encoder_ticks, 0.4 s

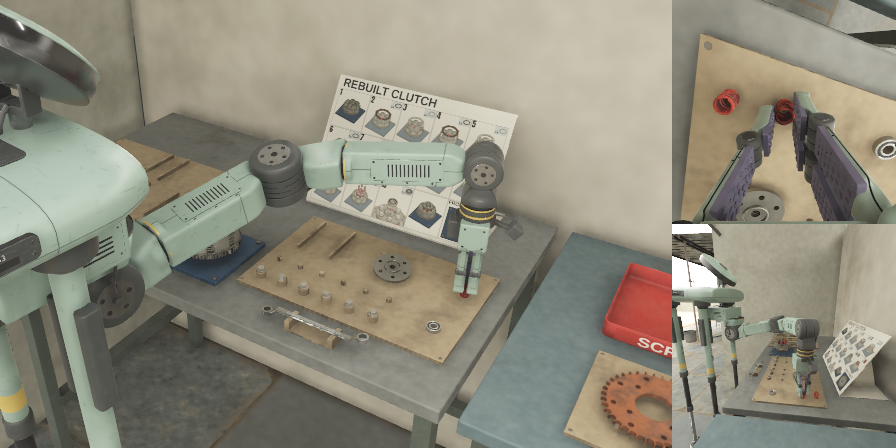R joints 8 105 93 55 76 96 1, 752 -392 35, 0 0 -100, -91 -42 0, 16. Torso joints 585. Base. Camera -301 -855 856, 68 50 -53, 61 -79 3
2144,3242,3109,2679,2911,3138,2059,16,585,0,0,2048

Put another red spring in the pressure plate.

2138,3275,3091,2671,2894,3172,2067,12,585,0,0,2048
